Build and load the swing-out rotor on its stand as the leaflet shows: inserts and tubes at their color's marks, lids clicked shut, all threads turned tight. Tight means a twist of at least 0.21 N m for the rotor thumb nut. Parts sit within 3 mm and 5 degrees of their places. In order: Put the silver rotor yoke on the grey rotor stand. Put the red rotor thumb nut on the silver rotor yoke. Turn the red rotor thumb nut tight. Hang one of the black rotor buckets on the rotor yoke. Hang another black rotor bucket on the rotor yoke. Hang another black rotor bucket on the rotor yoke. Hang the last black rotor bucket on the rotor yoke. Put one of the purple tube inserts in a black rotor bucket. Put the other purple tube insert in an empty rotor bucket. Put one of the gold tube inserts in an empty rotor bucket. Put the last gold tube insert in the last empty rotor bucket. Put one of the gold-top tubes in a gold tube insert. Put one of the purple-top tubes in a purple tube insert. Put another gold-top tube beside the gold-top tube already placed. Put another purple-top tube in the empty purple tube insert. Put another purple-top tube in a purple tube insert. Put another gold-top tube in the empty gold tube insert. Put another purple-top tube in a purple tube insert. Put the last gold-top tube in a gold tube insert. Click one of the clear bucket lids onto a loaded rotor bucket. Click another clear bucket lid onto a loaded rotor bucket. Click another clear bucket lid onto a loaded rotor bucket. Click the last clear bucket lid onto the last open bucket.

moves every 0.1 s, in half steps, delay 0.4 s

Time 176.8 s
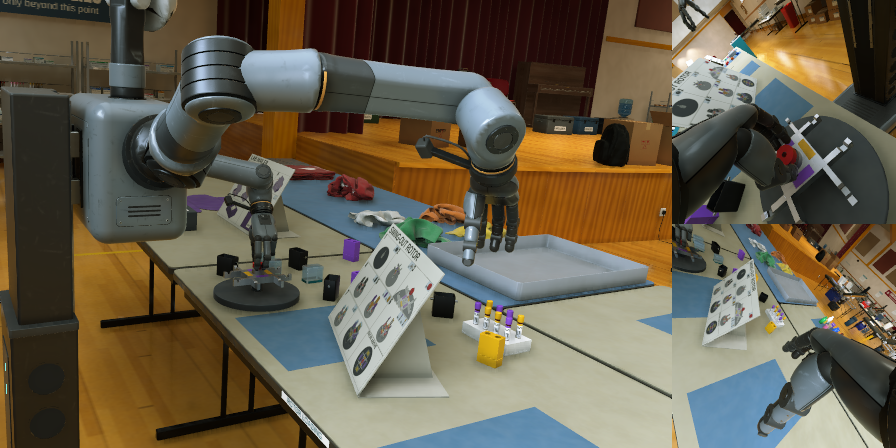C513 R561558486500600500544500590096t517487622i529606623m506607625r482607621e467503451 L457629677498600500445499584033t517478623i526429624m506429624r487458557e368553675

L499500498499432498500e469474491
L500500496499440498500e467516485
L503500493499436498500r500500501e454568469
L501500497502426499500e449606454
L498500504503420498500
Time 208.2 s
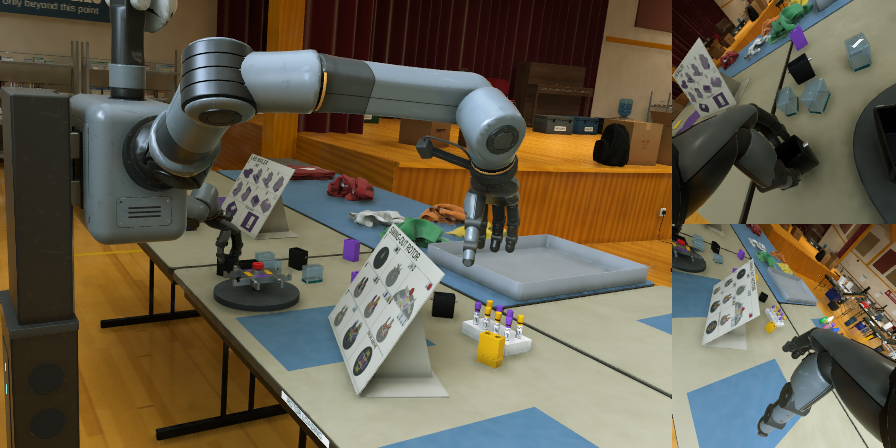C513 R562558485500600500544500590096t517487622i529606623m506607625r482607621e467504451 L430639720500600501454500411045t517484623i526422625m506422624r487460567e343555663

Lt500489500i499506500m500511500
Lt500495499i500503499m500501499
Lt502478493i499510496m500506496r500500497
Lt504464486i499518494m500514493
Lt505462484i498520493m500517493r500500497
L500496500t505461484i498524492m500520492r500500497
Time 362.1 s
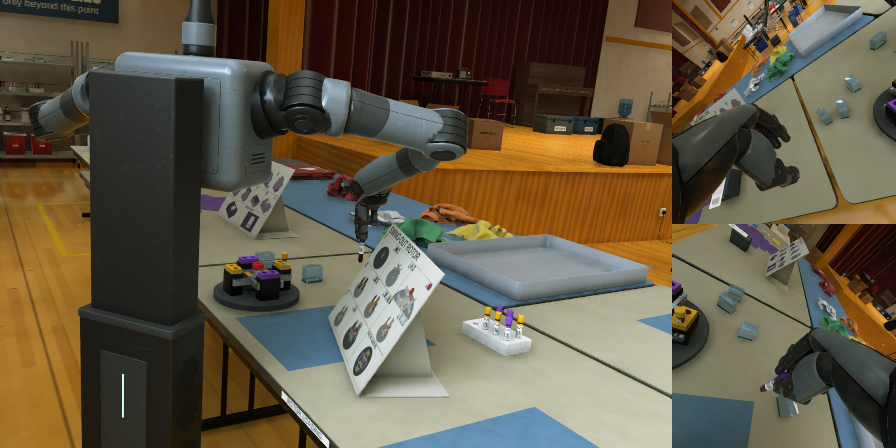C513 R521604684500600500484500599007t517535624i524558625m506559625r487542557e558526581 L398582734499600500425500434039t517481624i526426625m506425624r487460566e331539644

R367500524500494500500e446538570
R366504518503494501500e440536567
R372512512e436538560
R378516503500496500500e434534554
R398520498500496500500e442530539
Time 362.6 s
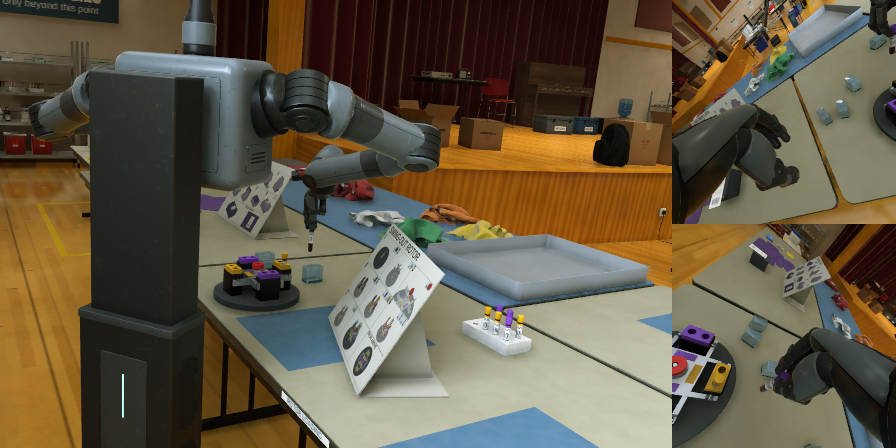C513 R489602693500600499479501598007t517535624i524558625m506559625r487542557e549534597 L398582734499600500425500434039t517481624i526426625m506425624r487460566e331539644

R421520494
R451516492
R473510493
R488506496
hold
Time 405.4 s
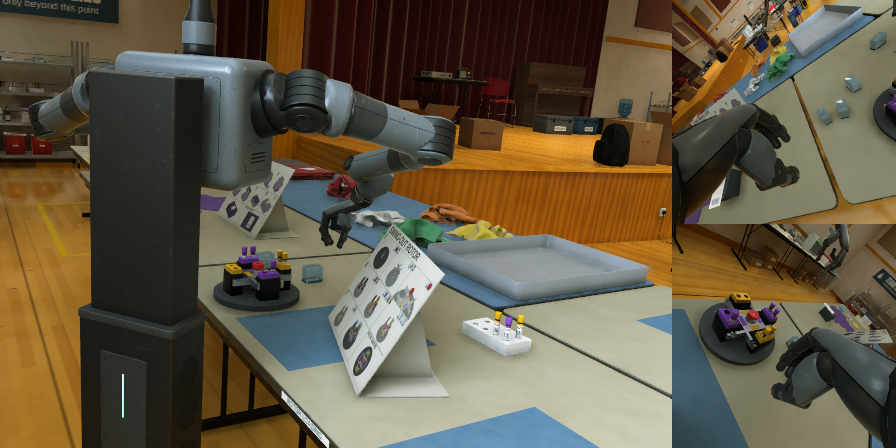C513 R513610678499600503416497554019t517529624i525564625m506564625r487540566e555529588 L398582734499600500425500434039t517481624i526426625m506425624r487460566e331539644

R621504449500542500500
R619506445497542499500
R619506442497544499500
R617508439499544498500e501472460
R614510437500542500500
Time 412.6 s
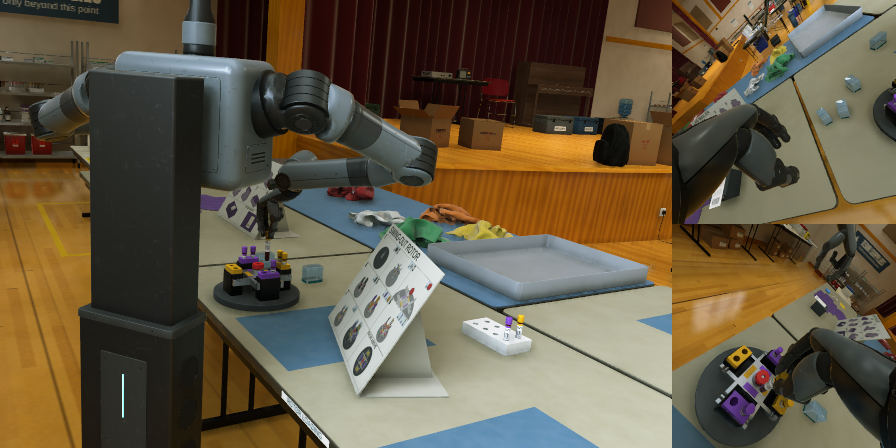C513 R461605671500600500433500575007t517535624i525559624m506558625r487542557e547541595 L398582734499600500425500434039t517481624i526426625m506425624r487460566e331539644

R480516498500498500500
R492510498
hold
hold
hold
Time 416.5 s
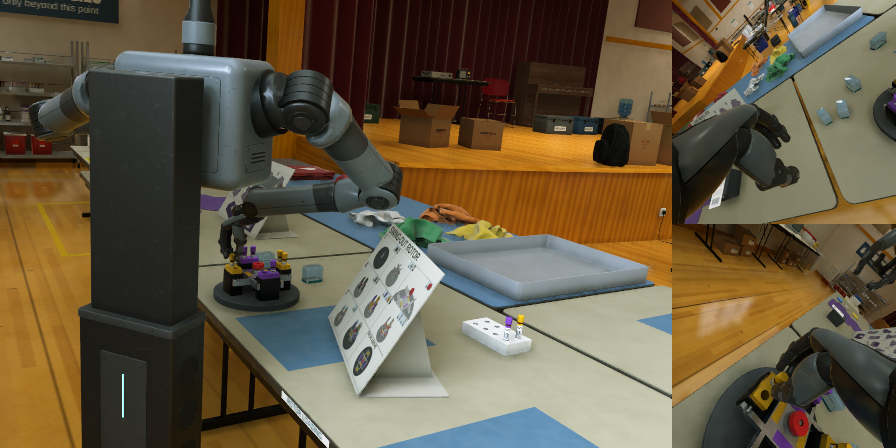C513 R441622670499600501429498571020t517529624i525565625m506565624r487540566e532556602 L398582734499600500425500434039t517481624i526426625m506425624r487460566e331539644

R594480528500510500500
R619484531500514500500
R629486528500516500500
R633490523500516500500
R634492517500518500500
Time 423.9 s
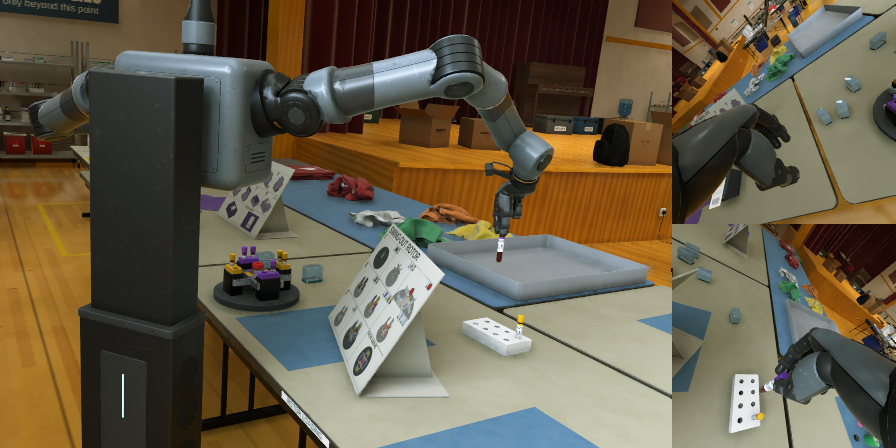C513 R601578626501600500498500600006t517536623i525558625m506559625r487541557e554491540 L398582734499600500425500434039t517481624i526426625m506425624r487460566e331539644

R395500586500472500500
R392500588503472501500
R393502585503472501500
R392502581500472500500e510560571
R385506569500472500500e504548570
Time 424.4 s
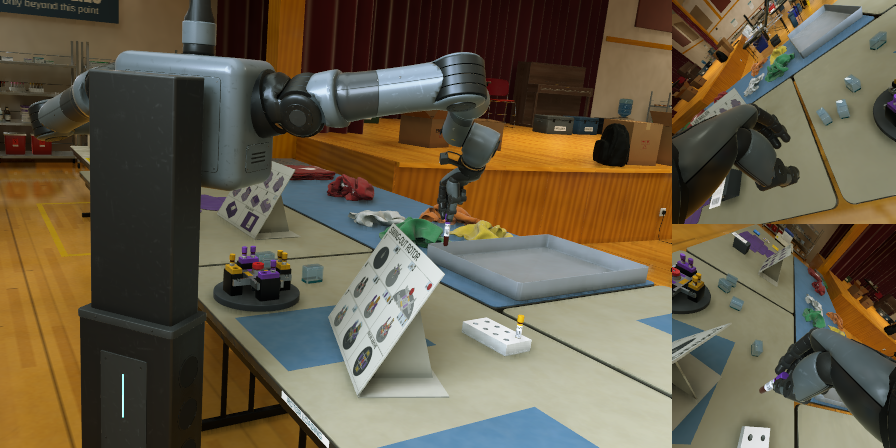C513 R573578649500600500473500596006t517536623i525558625m506559625r487542557e559503547 L398582734499600500425500434039t517481624i526426625m506425624r487460566e331539644

R378510553500472500500e499542561
R373518525500472500500e496538547
R367526500502472499500e495532534
R368530482503474501500e495528522
R371530472501474502500e493530520
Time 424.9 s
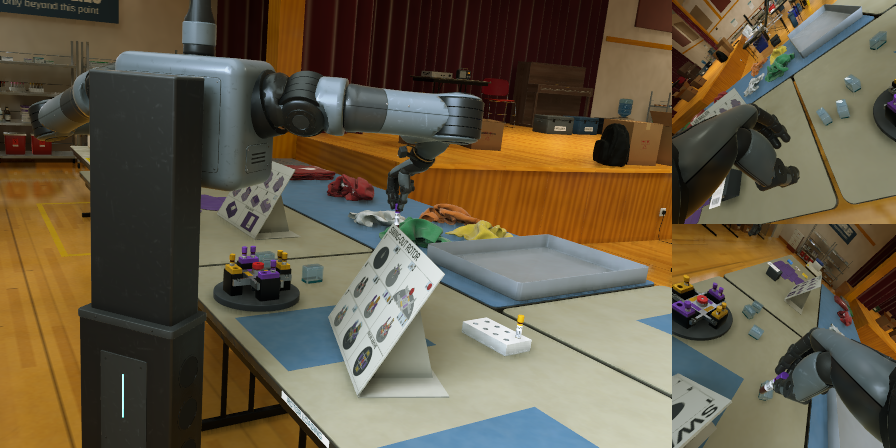C513 R542579671500600500449500586006t517536623i525558625m506559625r487542557e561518565 L398582734499600500425500434039t517481624i526426625m506425624r487460566e331539644

R371532468501476502500e489538528
R372534470500478500500e486542532
R372534470500478500500e481546539
R372534470500478500500
R379538473501482502500
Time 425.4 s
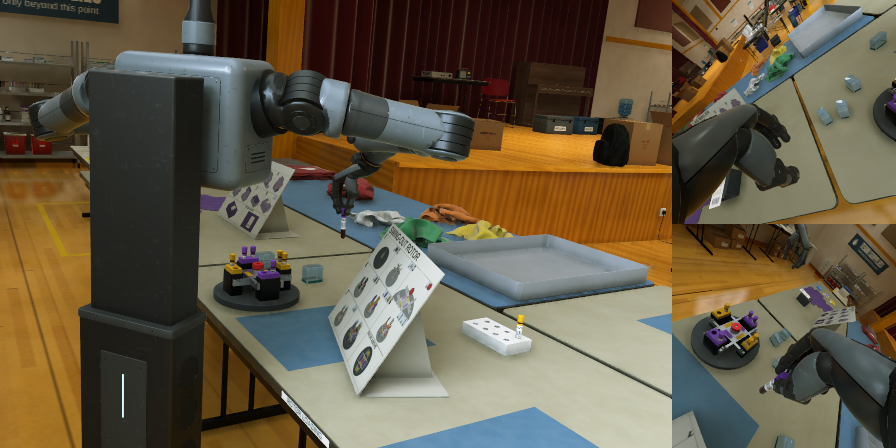C513 R510586670500600500430500572006t517536623i525558625m506559625r487542557e560525571 L398582734499600500425500434039t517481624i526426625m506425624r487460566e331539644

R391544474501486502500
R426550481500488500500
R456554489500490500500
R483544494
R495530496501498502500
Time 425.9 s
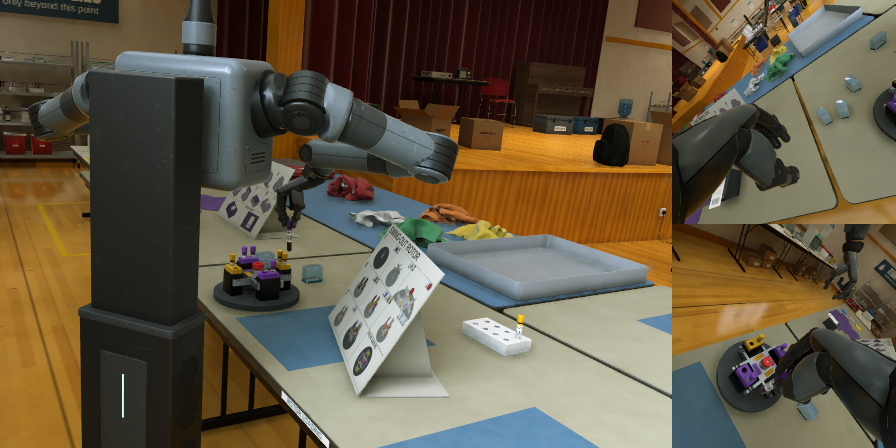C513 R475596662501600500417500556006t517536623i525558625m506559625r487542557e554539582 L398582734499600500425500434039t517481624i526426625m506425624r487460566e331539644

R502514499
R500504500
R500500500
hold
hold
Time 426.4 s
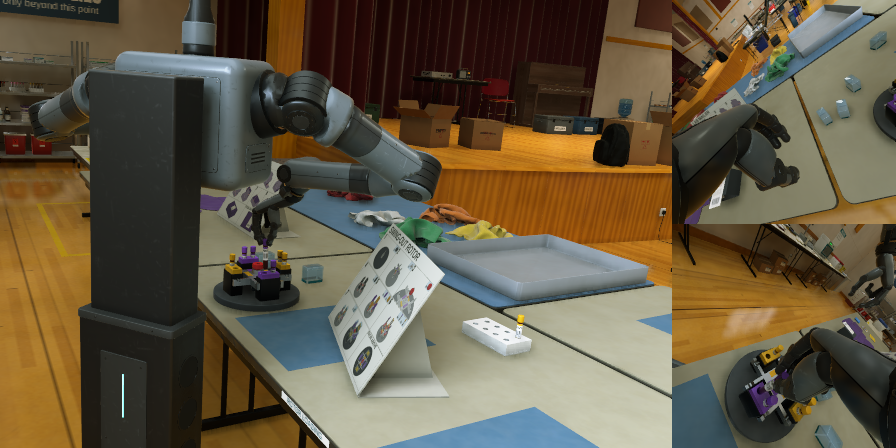C513 R464608659501600500414500550006t517536623i525558625m506559625r487542557e548548585 L398582734499600500425500434039t517481624i526426625m506425624r487460566e331539644

hold
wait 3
R503502501500500504500t500512496r500501500
R505506501502500508500
R504512500
R502518499501500502500
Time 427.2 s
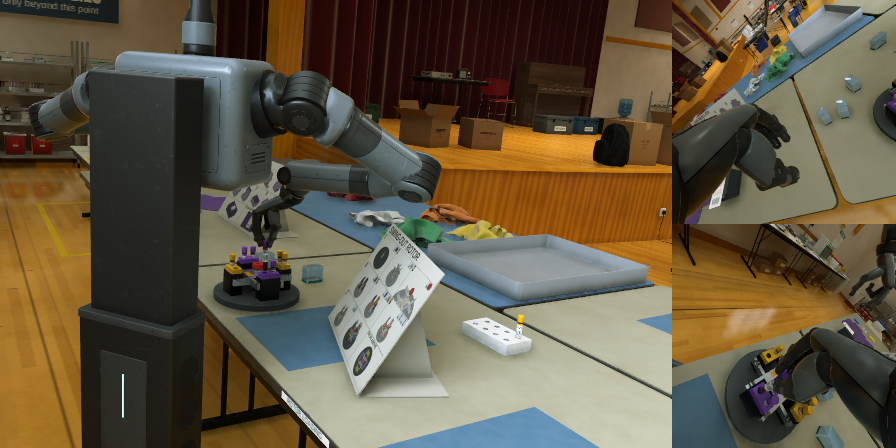C513 R464608659500600500414500550006t517536623i525558625m506559625r487542557e548548585 L398582734499600500425500434039t517481624i526426625m506425624r487460566e331539644

R500530500
R500542500
R499546498
R499540498
R502528499
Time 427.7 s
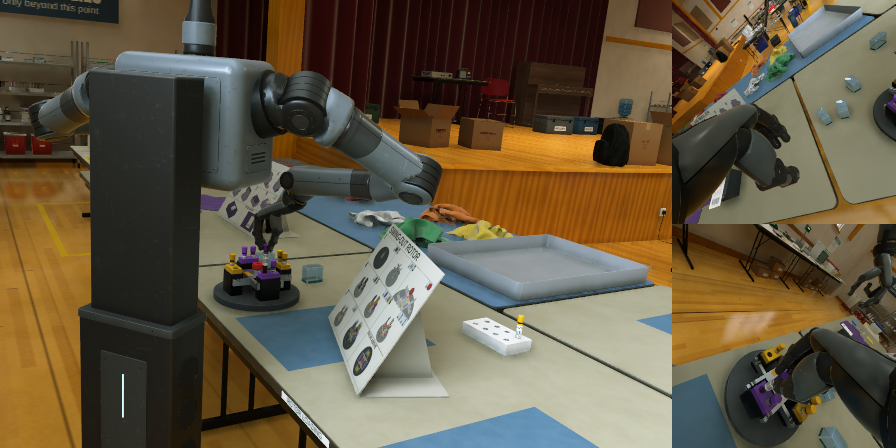C513 R465613659497600502414496550006t517536623i525558625m506559625r486543557e548550583 L398582734499600500425500434039t517481624i526426625m506425624r487460566e331539644

R500518500
R500508500
R500502500
hold
hold
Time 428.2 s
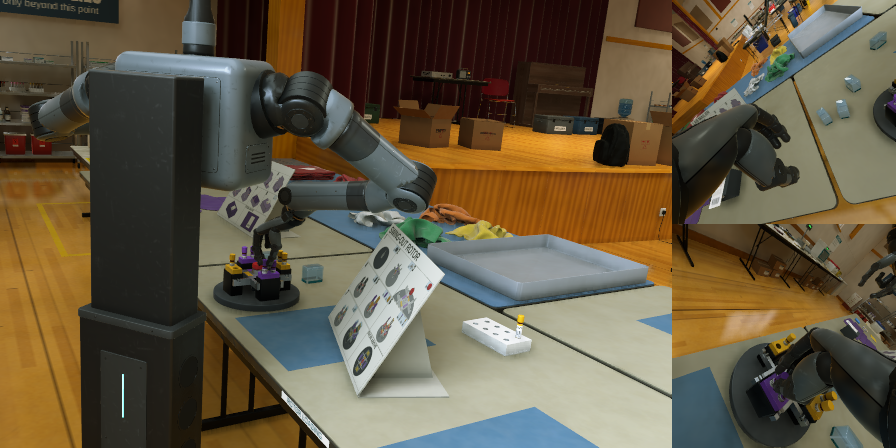C513 R465622659497600501414496550006t517536623i525558625m506559625r486543557e546553583 L398582734499600500425500434039t517481624i526426625m506425624r487460566e331539644

Rt500506498i500497499m500496498
Rt500499500i500499500m500499500
Ri500501500m500501500
Rt500499500i500502500m500502500
Rt500499500i500503500m500503500
Rt500498500i500503500m500503500
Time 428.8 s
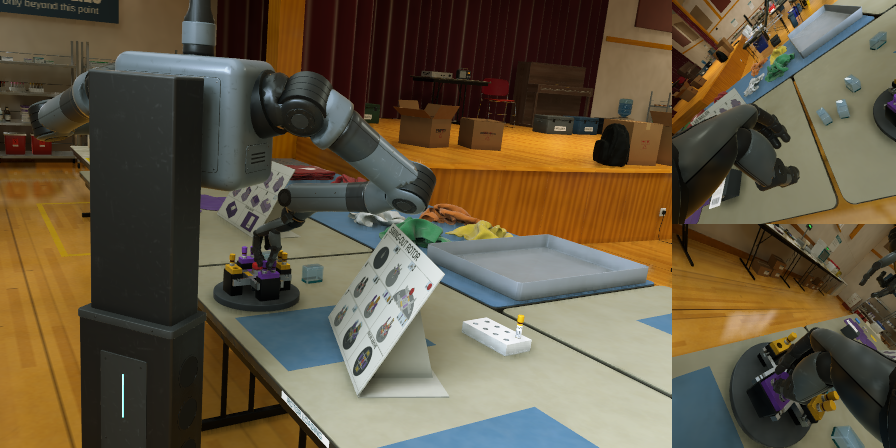C513 R465622659497600502414496550007t517535624i525559625m506560625r486543557e545554583 L398582734499600500425500434039t517481624i526426625m506425624r487460566e331539644

Rt500495500i500505500m500504500r500499504
Ri500503500m500502500r500499505
Rr500499505
Rr500499505
Rr500499505
Rr500499504
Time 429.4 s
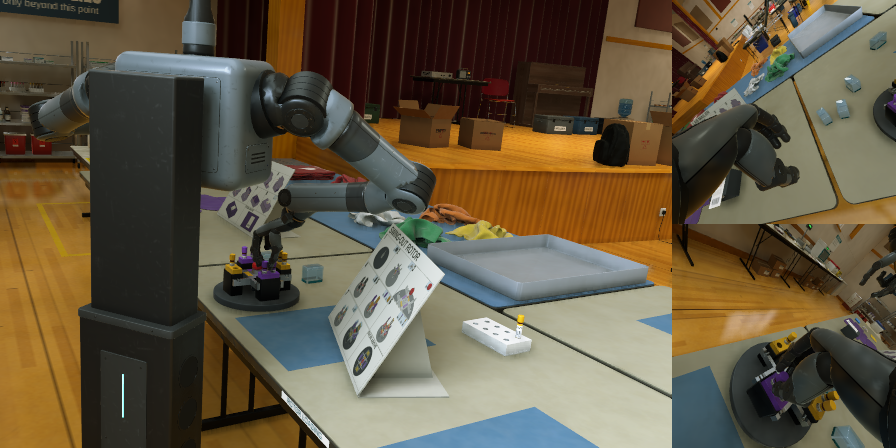C513 R465622659497600501414496550017t517531624i525564625m506565625r487542559e545554583 L398582734499600500425500434039t517481624i526426625m506425624r487460566e331539644

hold
R500498500
R500490500
R500478500
R507470503
R520468509500502500500
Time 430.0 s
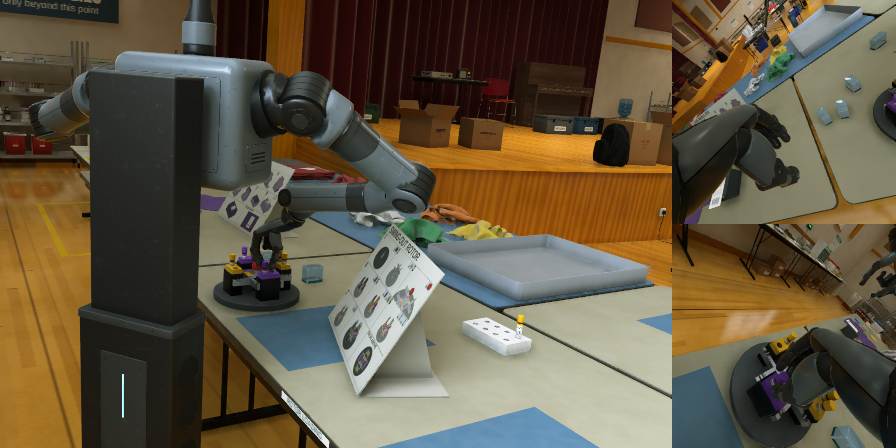C513 R465622659497600501414496550019t517529624i525564625m506565625r487540566e545554583 L398582734499600500425500434039t517481624i526426625m506425624r487460566e331539644

R546472522500508500500
R574478535500514500500
R602482541500520500500
R619486543500524500500
R629488539500526500500
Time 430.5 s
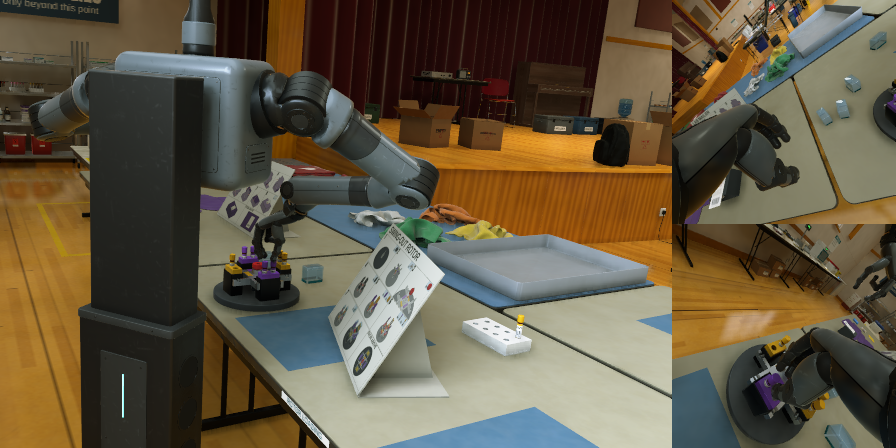C513 R467617660497600502414496551019t517529624i525564625m506565625r487540567e547551583 L398582734499600500425500434039t517481624i526426625m506425624r487460566e331539644

R629488532500530500500
R629490525499532498500
R631494520499534498500e516468476
R631496512499536498500
R632496507499538498500
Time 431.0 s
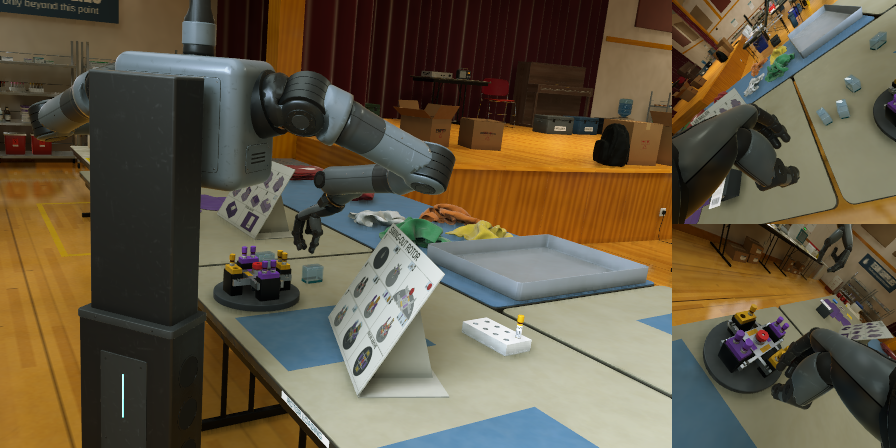C513 R498611671497600503427496568019t517529624i525564625m506565625r487540567e555539576 L398582734499600500425500434039t517481624i526426625m506425624r487460566e331539644

R633498497499538498500
R631500489500538500500
R632500483500540500500
R630502476499540498500
R626502469499538498500e505478478
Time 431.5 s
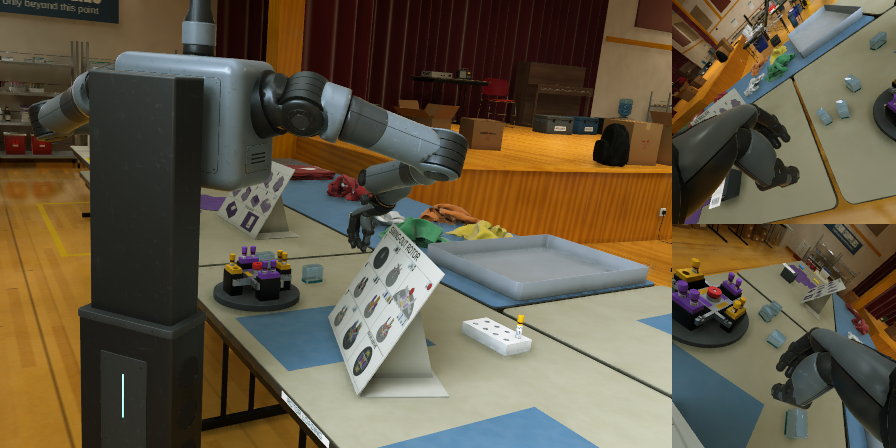C513 R530610675498600502451497587019t517529624i525564625m506565625r487540567e558533570 L398582734499600500425500434039t517481624i526426625m506425624r487460566e331539644

R627504459499538498500
R623506452499538498500
R618510443499538498500
R617510434499538498500
R609512425499534498500
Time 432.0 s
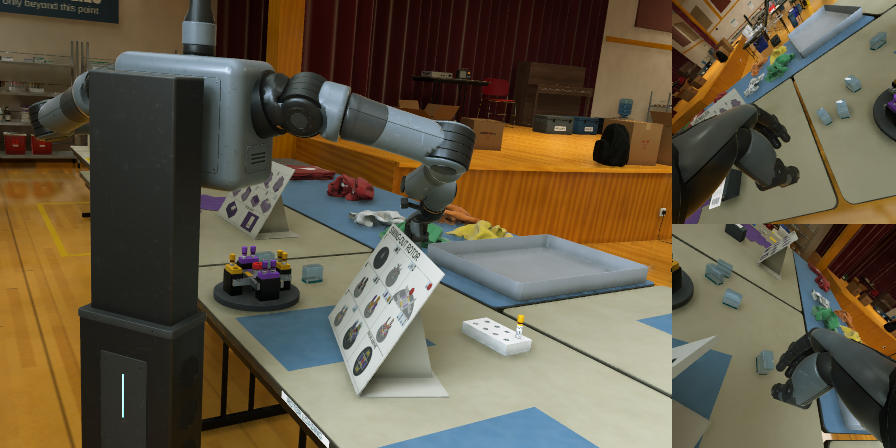C513 R570610669499600502490498599019t517529624i525564625m506565625r487540567e560527562 L398582734499600500425500434039t517481624i526426625m506425624r487460566e331539644

R602516418500532500500
R599518413500532500500
R589520407497528499500
R576522405499524498500e499490479
R558522414500520500500
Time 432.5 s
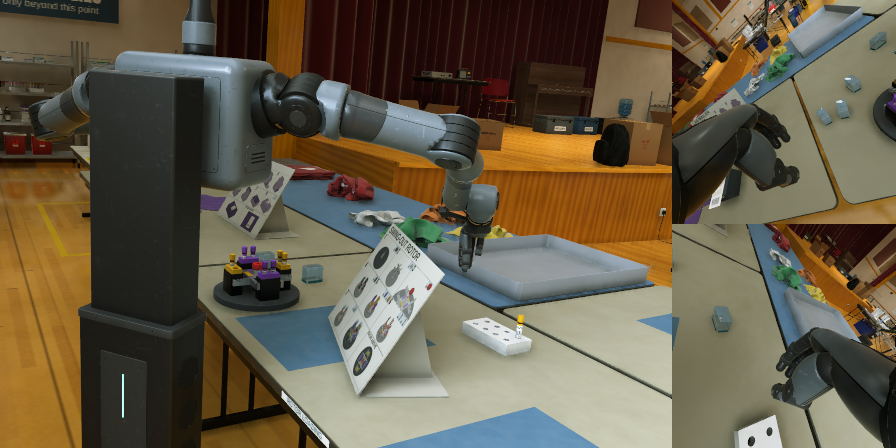C513 R598612653500600501521499598019t517529624i525564625m506565625r487540567e560525556 L398582734499600500425500434039t517481624i526426625m506425624r487460566e331539644

R544520425500514500500
R529518443499508498500
R518512464499506498500
R509506480
hold
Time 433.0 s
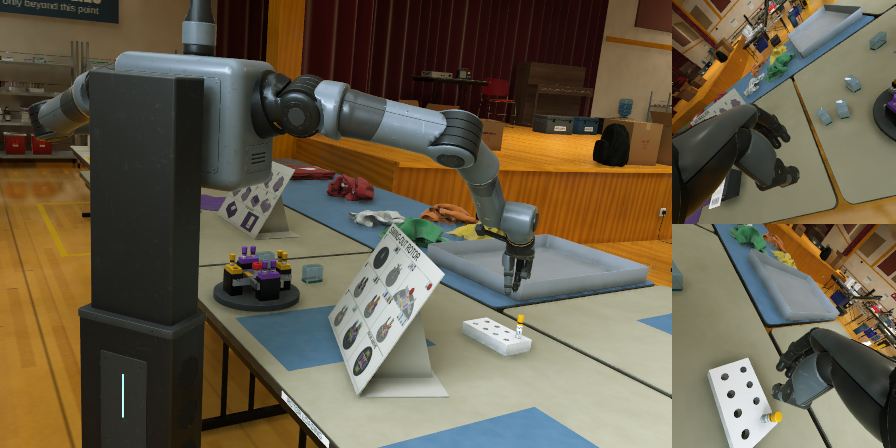C513 R622619626499600501546499589019t517529624i525564625m506565625r487540567e559524548 L398582734499600500425500434039t517481624i526426625m506425624r487460566e331539644

hold
R498500501
hold
R500506500
R500520500
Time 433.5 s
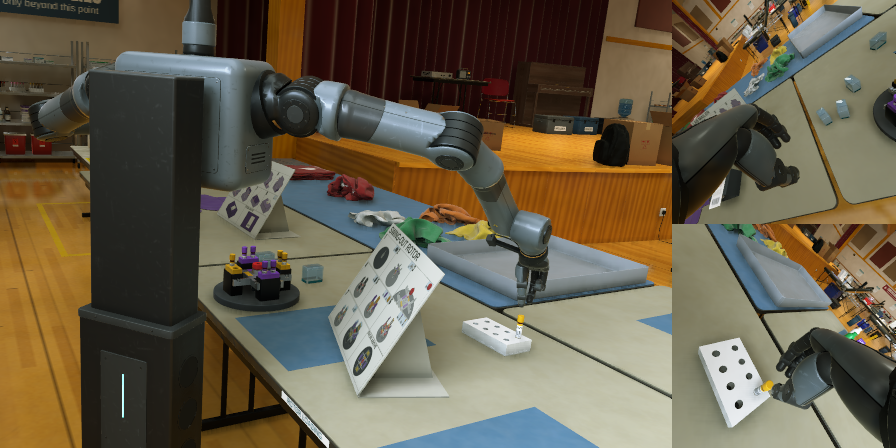C513 R625621619500600501549499587019t517529624i525564625m506565625r487540567e559524547 L398582734499600500425500434039t517481624i526426625m506425624r487460566e331539644

R500536500
R500546500
R500544500
R500530500
R500514500
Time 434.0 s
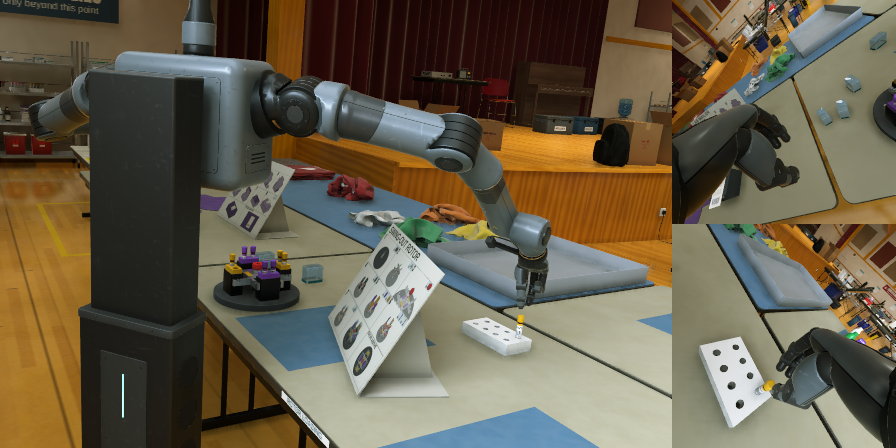C513 R625623619500600501549499587019t517529624i525564625m506565625r487540567e559526548 L398582734499600500425500434039t517481624i526426625m506425624r487460566e331539644

hold
hold
hold
hold
Rt500505500i500495500m500494500
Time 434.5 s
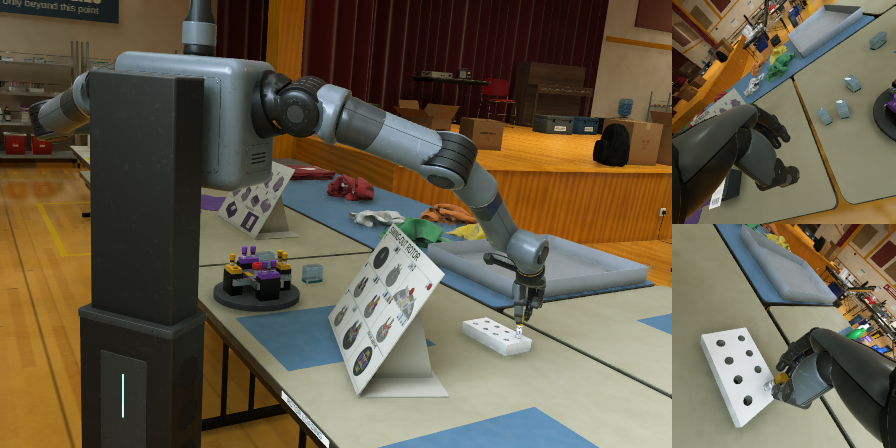C513 R625632620500600501549499587019t517529624i525564625m506565625r487540567e557534551 L398582734499600500425500434039t517481624i526426625m506425624r487460566e331539644

hold
Rt500505500i499495500m500494500
Rt500505500i499495500m500494500
Rt500500499i499494500m500499500
Rt501505498i500498499m500497498
Rt501511497i500497498m500496497r500500497
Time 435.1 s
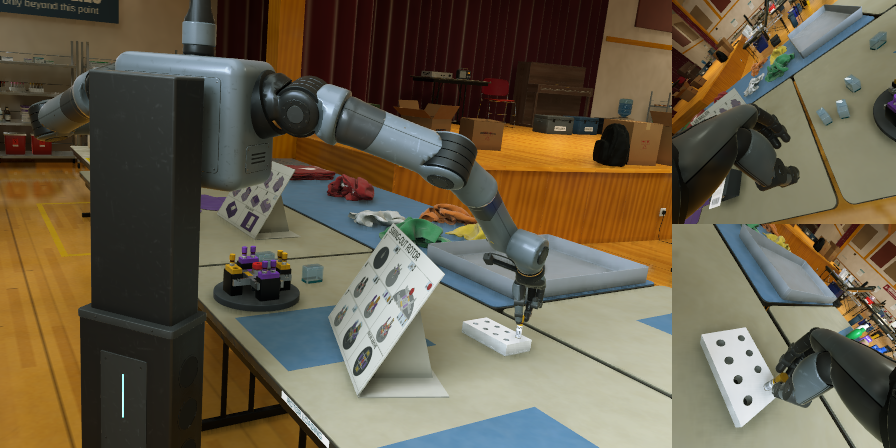C513 R625632620500600501549499587011t517533624i525560625m506560625r487540567e557534551 L398582734499600500425500434039t517481624i526426625m506425624r487460566e331539644

Rt501512497
R500494500t501510497r500500497
R500480500i500495499m500495498r500500497
R500456500r500500497
R499430498t501508498i500495498r500500497
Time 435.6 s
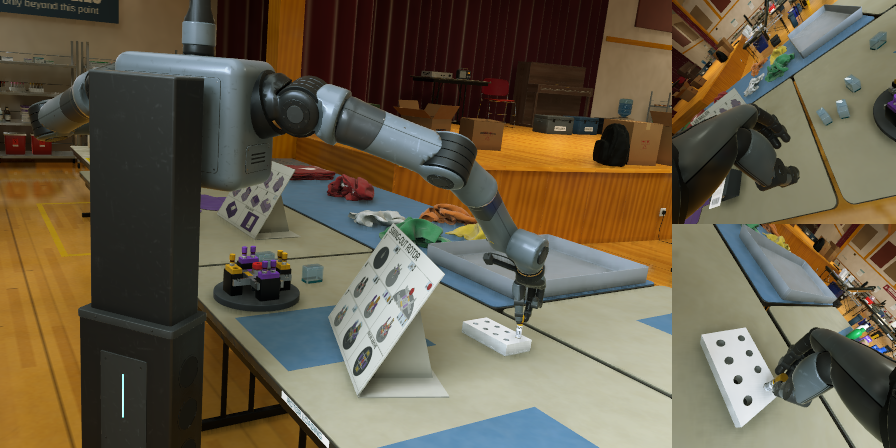C513 R625632620500600501549499587008t517533623i525558625m506558625r487540566e557534551 L398582734499600500425500434039t517481624i526426625m506425624r487460566e331539644

R499420498
R497426499t501509498r500501497
R498446501t501511497i500495499m500494498
R501468502t501512496i500495498r500501498
R501486502i500494498m500493497r500501498
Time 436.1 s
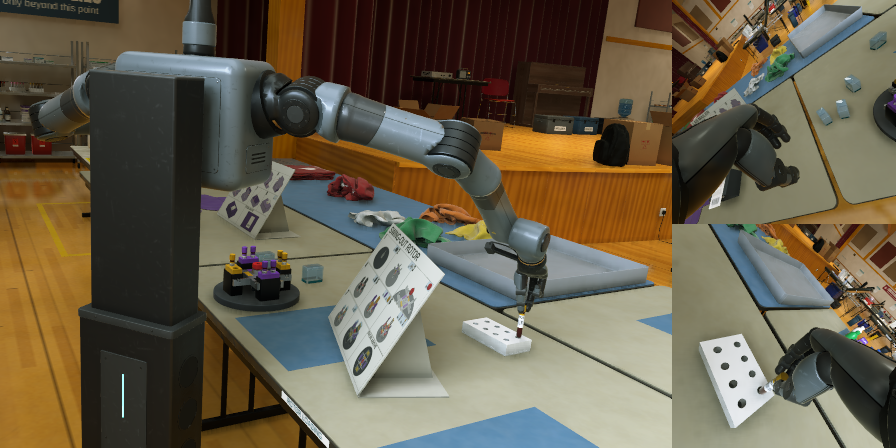C513 R625621619501600501549499587007t517534623i525558625m506558625r487540560e559523546 L398582734499600500425500434039t517481624i526426625m506425624r487460566e331539644

R500496500
Rr500501499
hold
hold
hold
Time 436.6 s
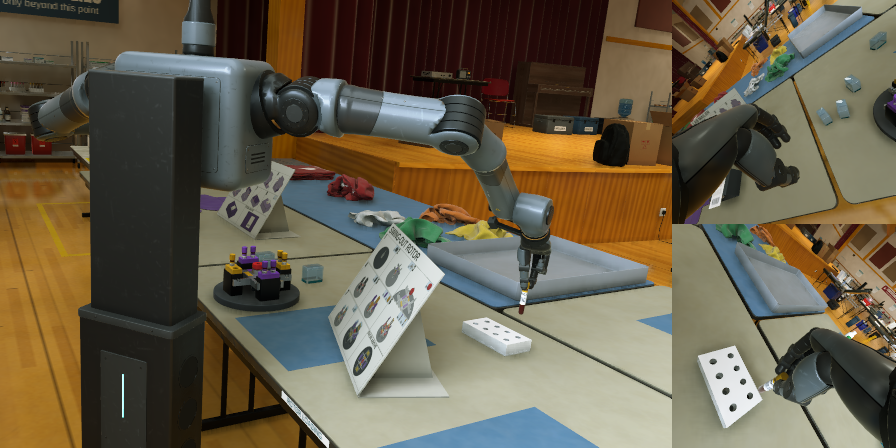C513 R625610619500600501549499587007t517535623i525559624m506558625r487542557e559517544 L398582734499600500425500434039t517481624i526426625m506425624r487460566e331539644

hold
B500500509
B500500525
R498498504 L497500499 B500500544
Re501492506 L494502501 B500500558
L492502502 B500500565
R497496502 B500500566
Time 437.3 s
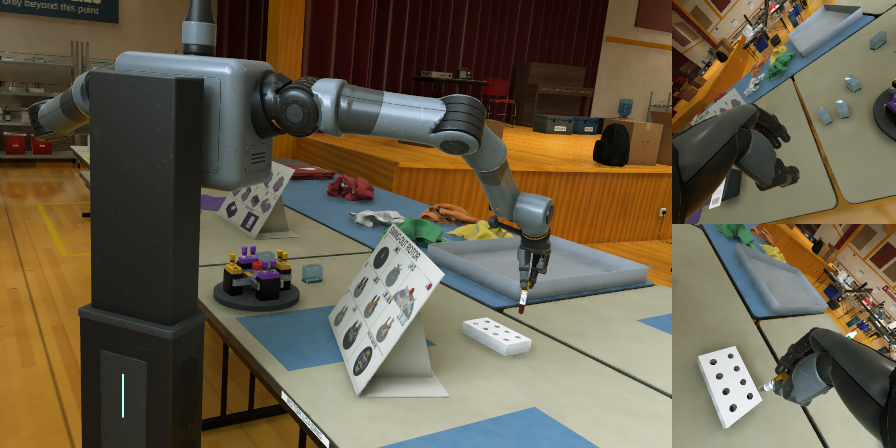C513 R624611622500600501547499588007t517535623i525559624m506558625r486543556e559517548 L396582733499600500426500433039t517481624i526426625m506425624r487460566e329539641

R497500499498500501500 L499500498 B500500562
L502498496 B500500555
R503502498 B500500541
R503502498 B500500523
R503500498 L503500501
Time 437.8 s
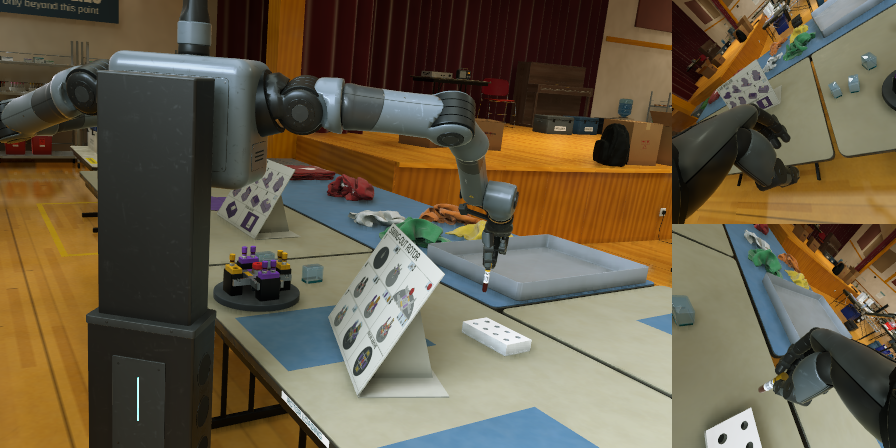C513 R608610660500600501529499596007t517535623i525559624m506558625r486543556e560516573 L362582724499600500441500420039t517481624i526426625m506425624r487460566e316539621

R505500497 L505498501
L505498501
hold
hold
R497498499
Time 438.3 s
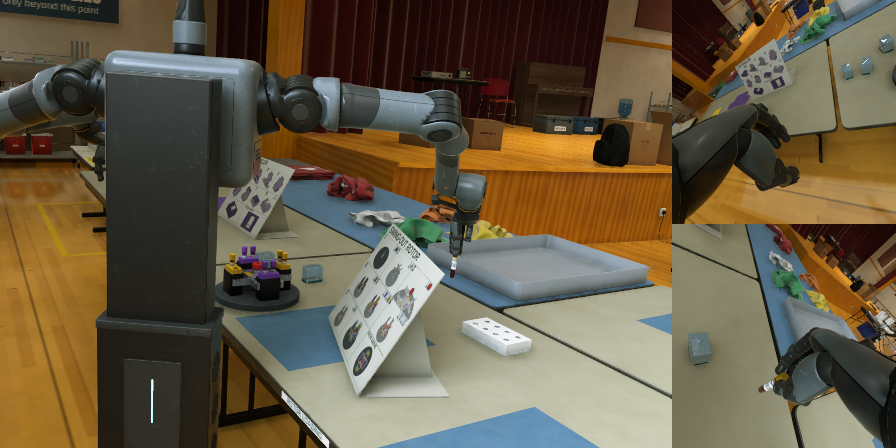C513 R594610683500600500516500599007t517535623i525559624m506558625r486543556e558516590 L342582713500600500452500412039t517481624i526426625m506425624r487460566e310539606

hold
hold
hold
R487500498500498500500
R470498497500492500500
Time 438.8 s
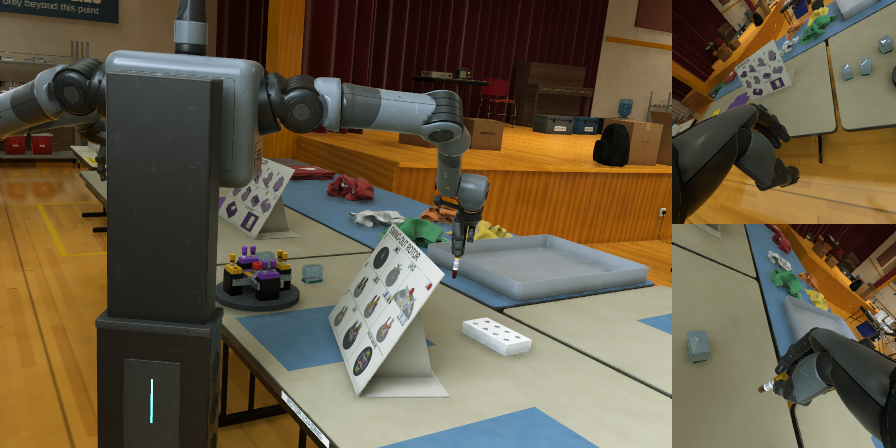C513 R595610682500600501517500599007t517535623i525559624m506558625r486543556e558516589 L343582714499600500451500413039t517481624i526426625m506425624r487460566e310539606

R442496493500484500500
R418490491500478500500
R397488487500468500500
R382484487500458500500
R375480486498452501500
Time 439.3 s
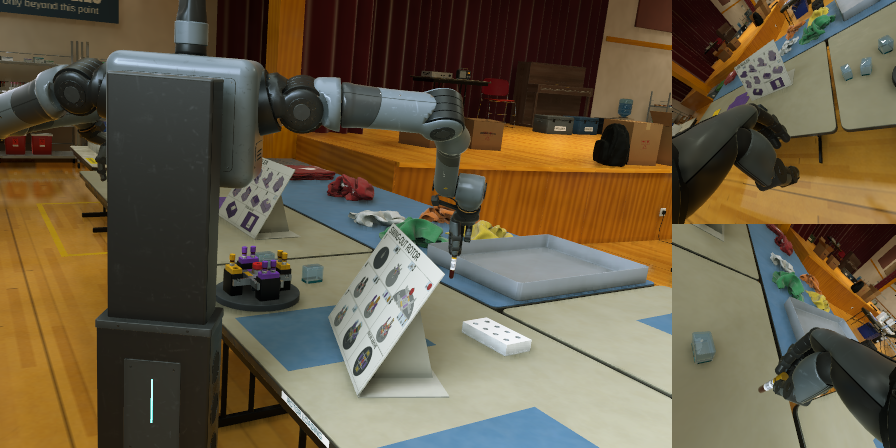C513 R590610681500600501513499599007t517535623i525559624m506558625r486543556e558513588 L343582714499600500451500413039t517481624i526426625m506425624r487460566e310539606

R375478486498448501500
R378478487499446503500
R378478487499442503500
R379478489498440501500
R382478489500440500500
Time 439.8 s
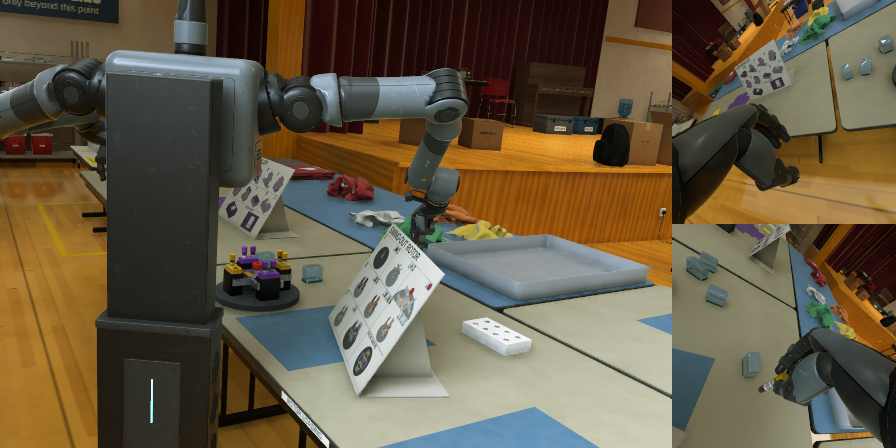C513 R560606678500600500477500597007t517535623i525559624m506558625r486543556e557503585 L343582713499600500452500413039t517481624i526426625m506425624r487460566e310539606

R382478489499438503500
R381480488499436503500e502528520
R383482488499438503500
R383484488498438501500
R382486487500438500500
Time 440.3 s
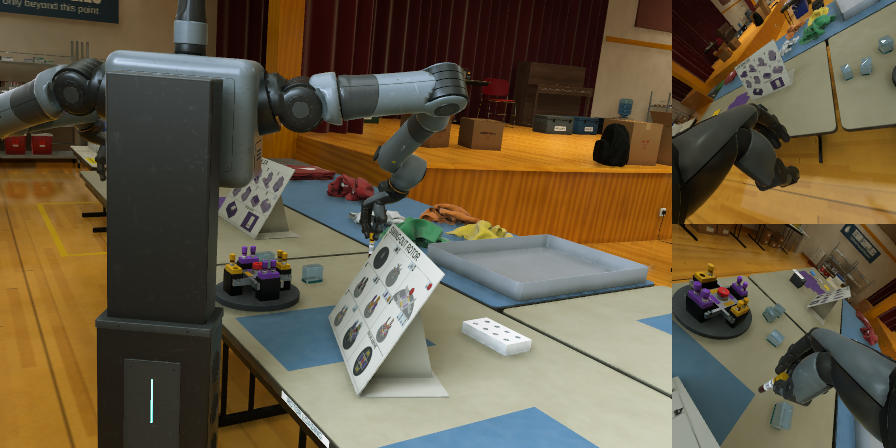C513 R531601675501600500434500575007t517535623i525559624m506558625r486543556e557503585 L343582714499600500451500413039t517481624i526426625m506425624r487460566e310539606

R382490487500442500500
R378496487498442501500
R379500489499444503500e470570574
R379508489501448502500
R380516486500452500500
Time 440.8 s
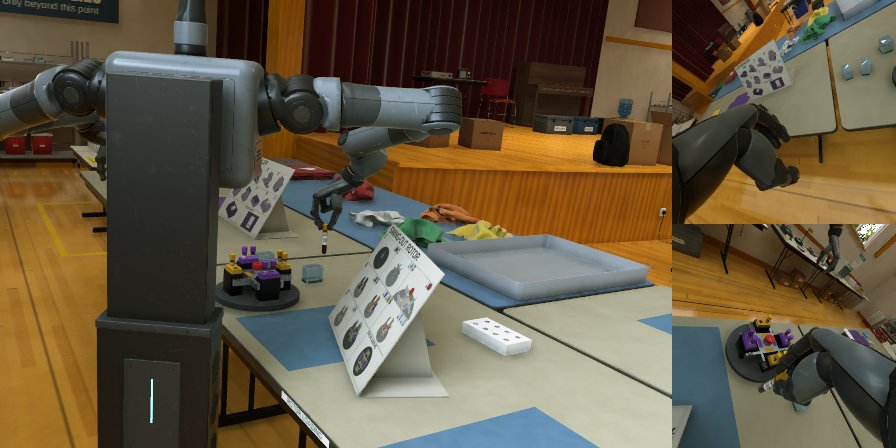C513 R496596671501600500402501519007t517535623i525559624m506558625r486543556e557519596 L343582714499600500451500413039t517481624i526426625m506425624r487460566e310539606

R386526485500456500500
R398534489500462500500
R418538491500472500500
R442536493501482502500
R464528494501488502500
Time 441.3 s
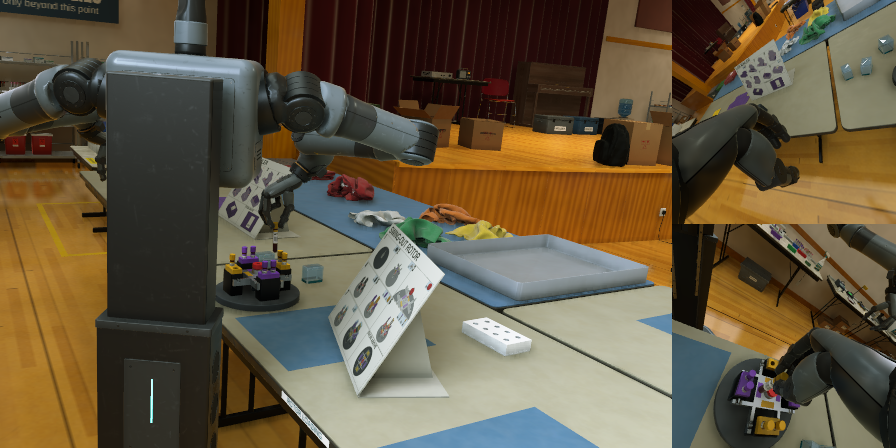C513 R463599667500600500405500470007t517535623i525559624m506558625r486543556e544538617 L343582714499600500451500413039t517481624i526426625m506425624r487460566e310539606

R481518495
R492510498500498500500
hold
hold
R500498500
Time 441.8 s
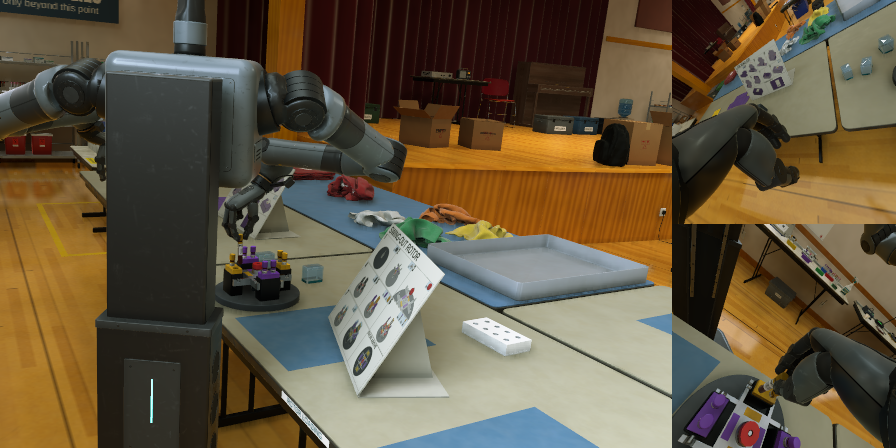C513 R446607665500600500413500451007t517535623i525559624m506558625r486543556e534546626 L342582714499600500452500413039t517481624i526426625m506425624r487460566e310539606

hold
hold
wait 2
R498500501
R498500501501500502500
hold
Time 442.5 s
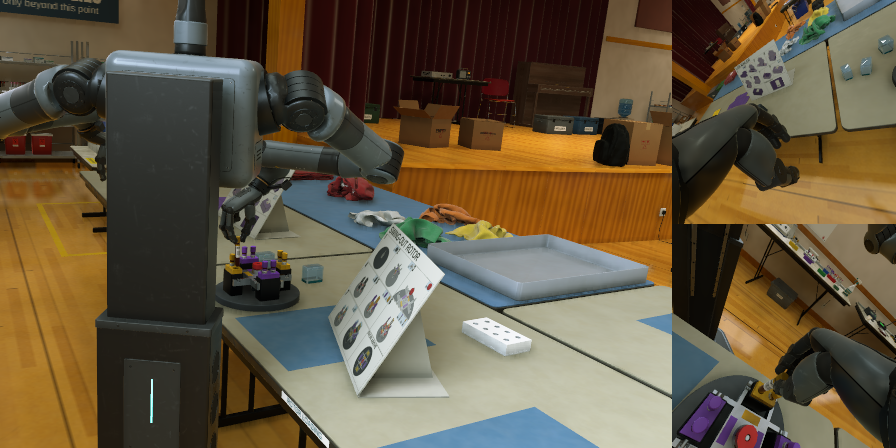C513 R444608665500600500413500450007t517535623i525559624m506558625r486543556e532547626 L343582714499600500451500413039t517481624i526426625m506425624r487460566e310539606

hold
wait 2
R500502500500500504500
R501506502500500507500
R503510501
R502516499
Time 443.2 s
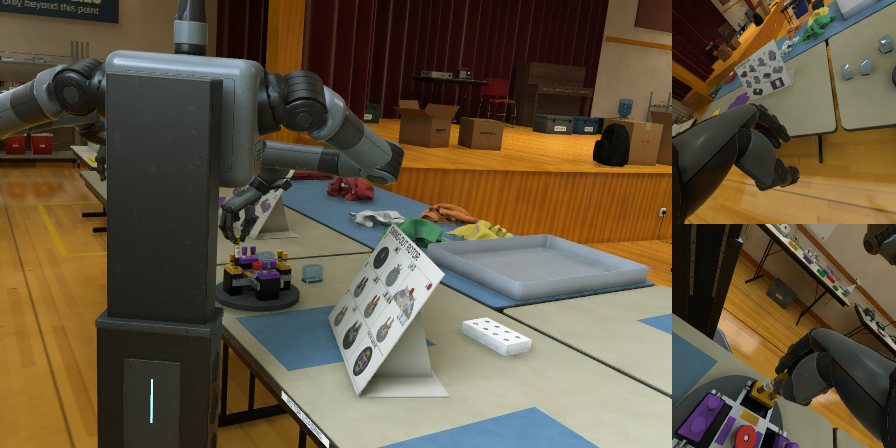C513 R444608665500600500413500450007t517535623i525559624m506558625r486543556e533547626 L343582714499600500451500413039t517481624i526426625m506425624r487460566e310539606

R500530500
R500542500
R500544500e492512498
R499542498e493510500
R500530500
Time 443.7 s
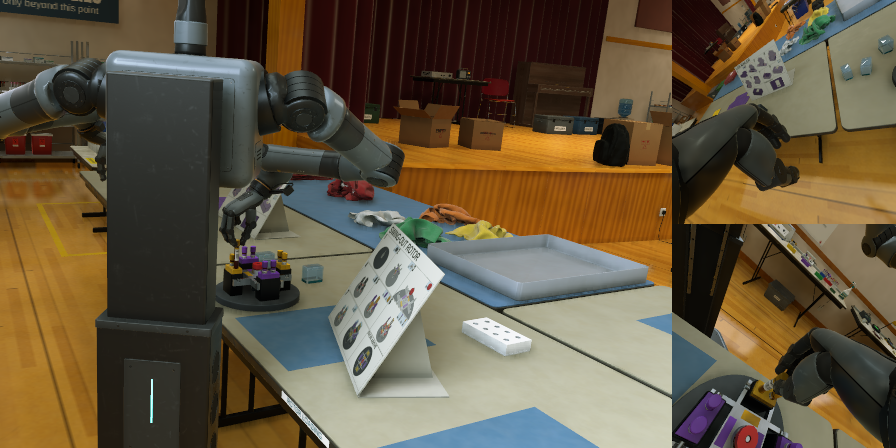C513 R444613666497600500413497450007t517535623i525559624m506558625r486543556e532549625 L343582714499600500451500413039t517481624i526426625m506425624r487460566e310539606

R502518499
R500506500501500502500
hold
hold
hold
